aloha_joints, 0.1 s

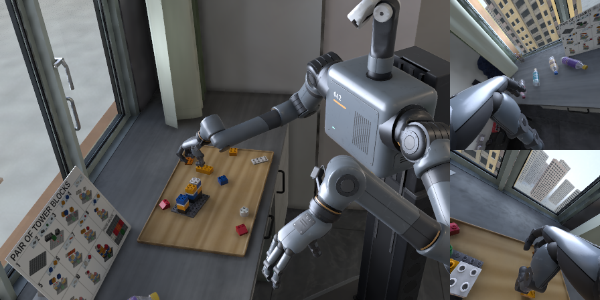R joints -16 40 1 101 5 -69 71, 432 -550 86, 1 1 -100, 49 -87 0, 20, tips 17 21 107, 26 72 109, 6 44 73, -13 40 65. L joints 17 62 7 131 58 -97 36, 511 325 424, 0 0 -100, -100 0 0, 96, tips 17 13 122, 29 -106 123, 6 -107 125, -18 -107 121. Torso joints 736. Base. Camera 899 954 1240, -31 -76 -58, -91 42 -7
[0.290, 1.074, 0.128, 2.285, 1.009, -1.694, 0.633, 1.00, 0.017, 0.013, 0.122, 0.029, -0.106, 0.123, 0.006, -0.107, 0.125, -0.018, -0.107, 0.121, -0.271, 0.695, 0.025, 1.769, 0.091, -1.202, 1.233, 0.21, 0.017, 0.021, 0.107, 0.026, 0.072, 0.109, 0.006, 0.044, 0.073, -0.013, 0.040, 0.065, 0.736, 0.000, 0.000, 0.000]

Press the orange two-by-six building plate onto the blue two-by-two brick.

[0.291, 1.074, 0.126, 2.285, 1.008, -1.695, 0.635, 1.00, 0.017, 0.013, 0.122, 0.029, -0.106, 0.123, 0.006, -0.107, 0.125, -0.018, -0.107, 0.121, -0.309, 0.746, 0.083, 1.670, 0.187, -1.036, 1.116, 0.21, 0.017, 0.021, 0.107, 0.026, 0.072, 0.109, 0.006, 0.044, 0.075, -0.013, 0.040, 0.066, 0.736, 0.000, 0.000, 0.000]
